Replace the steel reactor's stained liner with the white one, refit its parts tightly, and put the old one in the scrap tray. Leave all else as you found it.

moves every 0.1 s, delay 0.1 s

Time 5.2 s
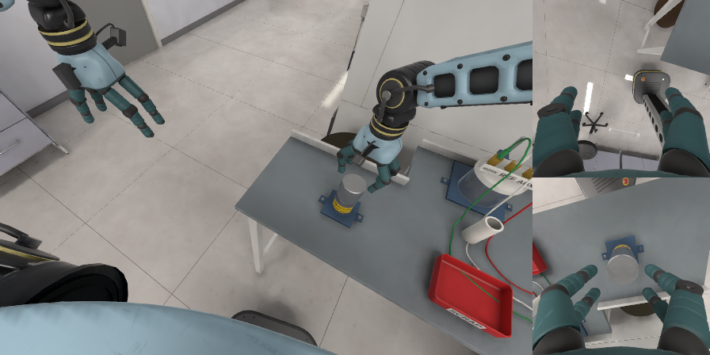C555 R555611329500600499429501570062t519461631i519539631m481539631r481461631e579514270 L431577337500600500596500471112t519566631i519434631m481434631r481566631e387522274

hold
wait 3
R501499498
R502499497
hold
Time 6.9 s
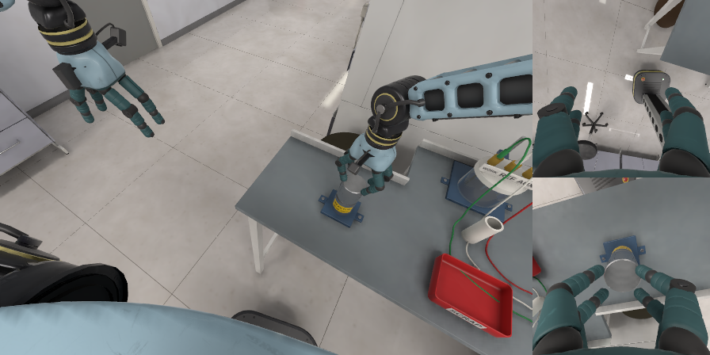C555 R555618330500600499429501570043t519469630i519528630m481528630r481472630e580518273 L431577337500600500596500471112t519566631i519434631m481434631r481566631e387522274

R500522499i500504501m500504501
Ri500501500m500501500
hold
hold
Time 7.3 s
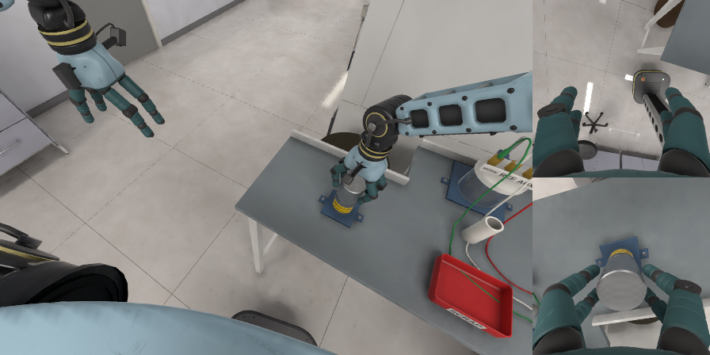C555 R555626330500600499429501570056t519464631i519536631m481536631r481465631e580523276 L431577337500600500596500471112t519566631i519434631m481434631r481566631e387522274

hold
Rt500506500i500494500m500494500r500506500
Rt500504500
Rt500519496i500472493m500472493r500528493
Rt500505500i500495500m500495500r500505500
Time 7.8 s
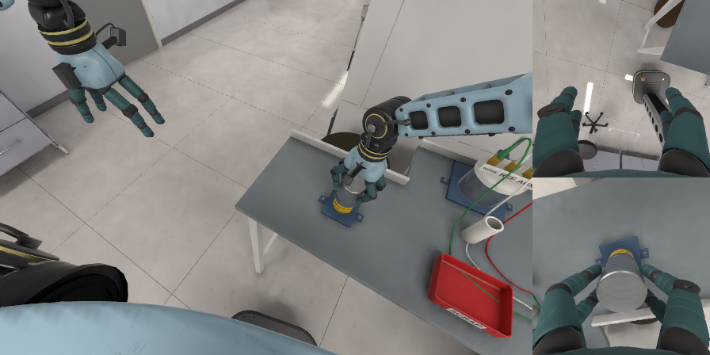C555 R555627330500600500429501570048t519468631i519532631m481532631r481468631e580523276 L431577337500600500596500471112t519566631i519434631m481434631r481566631e387522274

Rt500508499i500487498m500487498r500513498
Rt500525492i500463485m500463485r500537485
Rt500539481i500446465m500446465r500554464
Rt500541477i500443457m500443457r500556457
R500499498500496501500t499540478m500444458
R500499498500476501500t498538479e511508500
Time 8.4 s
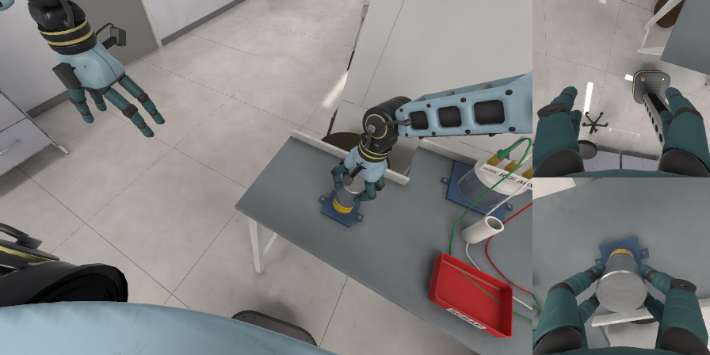C555 R555627330500600500429500570039t521474629i519529631m481528631r481473631e580523276 L431577337500600500596500471112t519566631i519434631m481434631r481566631e387522274

R499499498500454501500i500444458e527521498
R499499498500435500500e539536496
R499499498500426500500e542546495
R500499498500423500500
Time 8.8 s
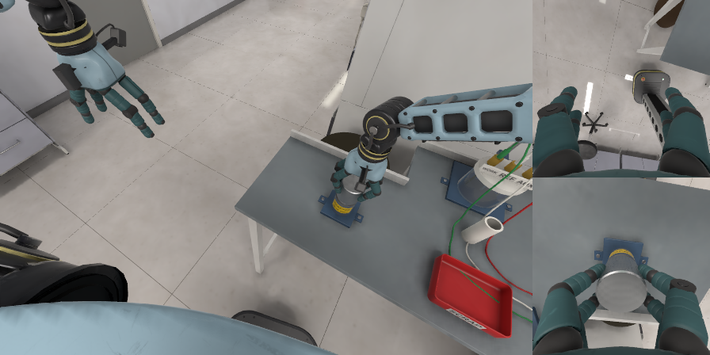C555 R554627330500600500405500532039t521474629i519528631m481528631r481472631e586528275 L431577337500600500596500471112t519566631i519434631m481434631r481566631e387522274

R501499498500423500500
R500499498500422500500
R500499498500422500500
R500499498500422500500
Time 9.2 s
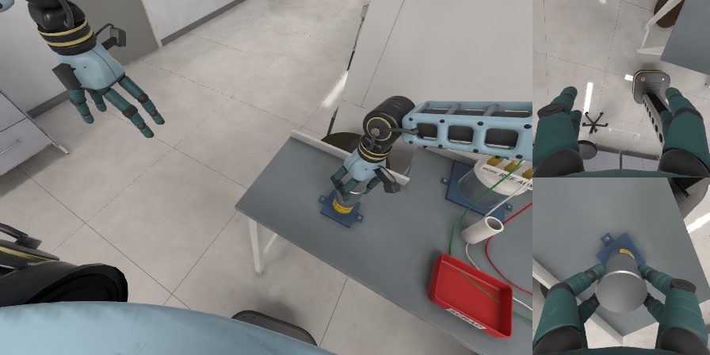C555 R555627330500600500412500452038t521474629i519528631m481528631r481472631e595538274 L431577337500600500596500471112t519566631i519434631m481434631r481566631e387523274

R500499498500422500500
R500499498500422500500
R501499498500422500500
R501499498500422500500
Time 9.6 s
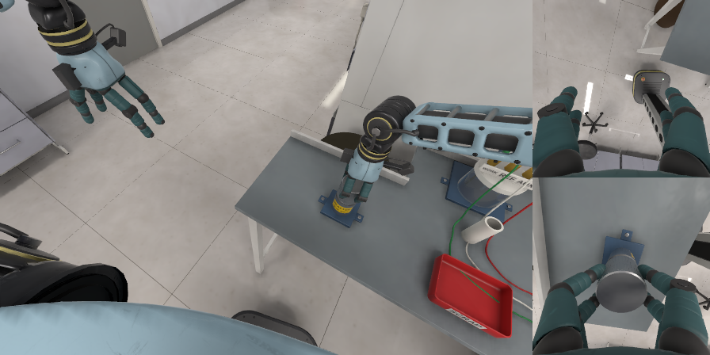C555 R554627330500600500477500403038t521474629i519528631m481528631r481473631e597541273 L431577337500600500596500471112t519566631i519434631m481434631r481566631e387523274

R501499498500423500500
R501499498500423500500e501505500
R501499498500423500500
R501499499500422500500
